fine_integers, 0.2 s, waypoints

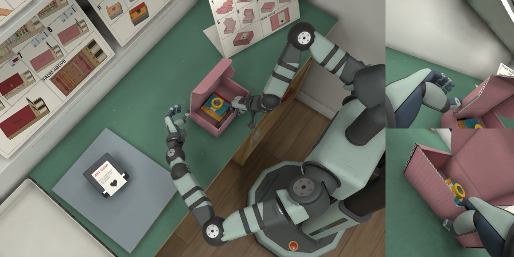R 448 -20 812, 3 1 -100, 100 0 3, 0, tips 13 35 102, 17 43 102, 5 44 102, -10 43 101. L 596 143 933, 1 -98 -19, -99 -3 10, 27, tips 13 -20 104, 18 -60 105, 3 -59 105, -11 -60 102. Base. Camera 174 569 2119, 27 -30 -92, -81 -59 -4
44761,-1992,81176,22084,22142,403,0,1319,3457,10235,1675,4347,10214,480,4367,10229,-1039,4323,10136,59562,14332,93282,14125,-12637,10505,2692,1263,-1983,10430,1754,-5954,10512,344,-5915,10543,-1060,-5954,10244,0,0,0

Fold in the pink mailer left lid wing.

44341,-2034,79581,22133,22233,85,0,1897,6769,8024,1656,2580,9285,429,3593,9844,-970,3876,9911,59224,14062,92930,14258,-12398,10067,3731,1263,-1559,10430,1753,-6313,10512,344,-6332,10543,-1060,-6371,10245,-4,-16,3
